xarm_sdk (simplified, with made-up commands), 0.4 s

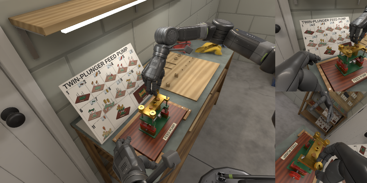R 528 -142 165, 0 -1 -100, 33 94 -1, 16, tips 14 32 124, 24 64 125, 6 62 124, -10 40 62, -21 40 56. L 519 138 153, -13 -60 -79, -89 43 -18, 96, tips 15 12 123, 21 -106 124, 4 -106 125, -13 -107 122, -28 -104 102. Base. Camera 426 362 610, 26 -71 -65, -96 -28 -8
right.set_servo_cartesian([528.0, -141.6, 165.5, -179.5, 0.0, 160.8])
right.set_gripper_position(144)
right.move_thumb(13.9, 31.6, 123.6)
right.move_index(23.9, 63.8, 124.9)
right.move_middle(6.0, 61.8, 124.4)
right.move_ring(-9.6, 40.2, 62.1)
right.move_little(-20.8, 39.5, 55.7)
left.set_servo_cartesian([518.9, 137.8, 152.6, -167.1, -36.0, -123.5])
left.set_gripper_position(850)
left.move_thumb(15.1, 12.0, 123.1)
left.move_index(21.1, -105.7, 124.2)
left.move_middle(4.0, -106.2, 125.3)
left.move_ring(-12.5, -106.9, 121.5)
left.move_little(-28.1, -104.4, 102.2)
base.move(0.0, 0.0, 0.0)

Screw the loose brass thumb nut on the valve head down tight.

right.set_servo_cartesian([527.7, -140.8, 166.3, -180.1, -0.1, 115.4])
right.set_gripper_position(11)
right.move_thumb(17.5, 43.0, 120.3)
right.move_index(23.0, 57.5, 123.5)
right.move_middle(6.0, 57.2, 123.0)
right.move_ring(-9.6, 40.2, 58.6)
right.move_little(-20.8, 39.7, 53.1)
left.set_servo_cartesian([519.0, 138.1, 152.2, -167.1, -36.1, -123.5])
base.move(0.1, 0.1, 0.0)
